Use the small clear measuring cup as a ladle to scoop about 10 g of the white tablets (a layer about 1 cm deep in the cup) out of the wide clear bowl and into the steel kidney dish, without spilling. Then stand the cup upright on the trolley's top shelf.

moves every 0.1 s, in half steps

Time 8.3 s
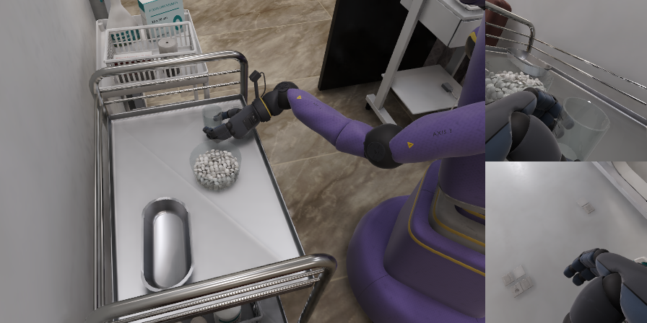C551 R594586449457503410417459538083t517489604i526592607m507592607e692624513 L487666414417549527532501595040t517490606i526434606m507434606e580635370

Lt502474495
hold
L501496498
L501490498
L501480498
L503468495496502498500e492498489
L502460492493504497500
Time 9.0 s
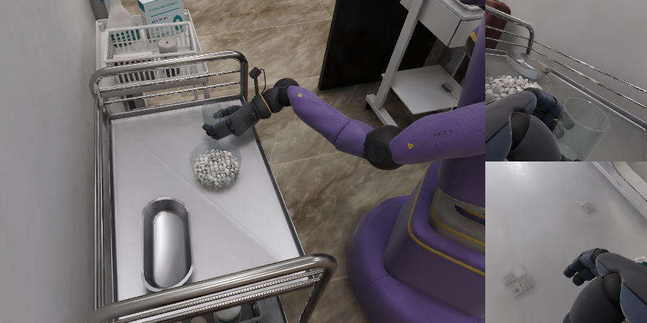C551 R594586449457503410417459538083t517489604i526592607m507592607e692624513 L487662414418549527532501595040t517490606i526435607m507435607e579635368

L501454487485506493500
L501454483477510492500
L500456480472512489500
L500460476468514487500
L500460476468516487500
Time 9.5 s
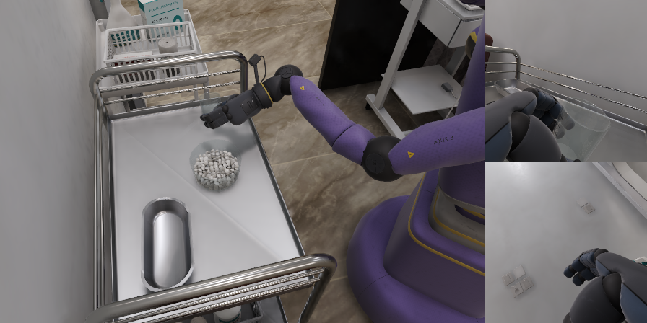C551 R594586449457503410417459538083t517489604i526592607m507592607e692624513 L487651409425563523542517589039t517490606i526435607m507435607e577636362

L498462475468516487500
L498462475466514488500
L500462476466514488500
L500466476467514487500
L500468476467514487500e476484476
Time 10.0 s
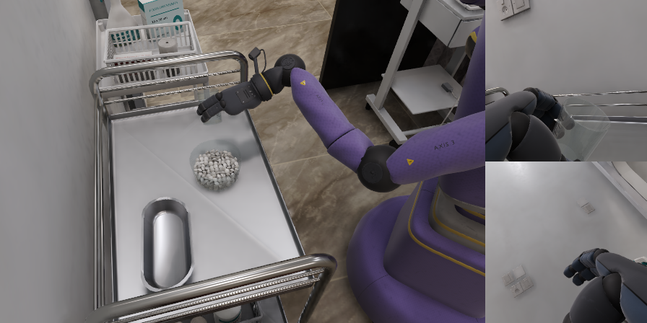C551 R594586448457503410417459538083t517489604i526592607m507592607e692624513 L487642403437577511557536573039t517490606i526435607m507435607e572634355

L500474476468514487500
L500482476468516487500
L500490476467516487500
L499492478467514487500
L499494478468514487500
